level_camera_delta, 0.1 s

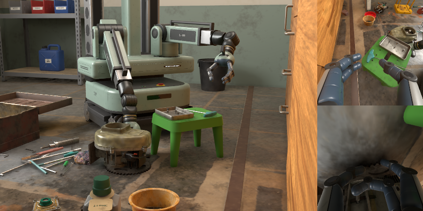R -116 570 1611, 7 91 -42, 94 -20 -28, 7, tips 0 -19 137, 12 31 147, -12 -22 98. L 263 245 1697, -33 68 -65, -89 0 46, 40, tips 0 29 145, 12 -28 147, -12 -28 147. Camera 585, 0 21 98, 100 0 0

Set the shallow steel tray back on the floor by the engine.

R499495506499502500493t500498500i500483496m500500500 L500500500500500500499t500500500i500500500m500500500
